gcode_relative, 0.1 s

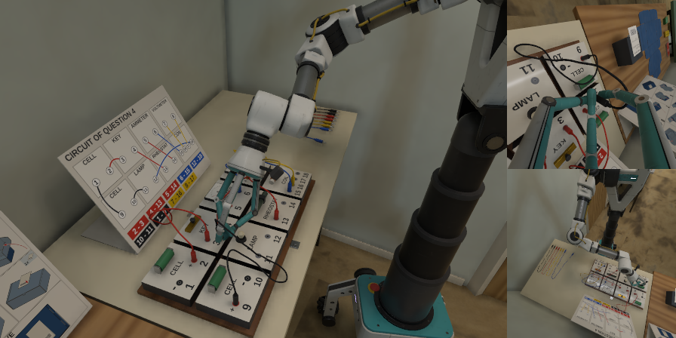R 570 242 133, 26 62 -74, 86 21 47, 14, tips 0 0 197, 16 11 199, 18 -10 179. Base. Camera 444 753 711, 9 -79 -60, -99 -12 0

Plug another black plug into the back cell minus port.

G91 G1 X-5.4 Y-2.7 Z-0.3 A1.1 B3.4 C-2.5 S0.0
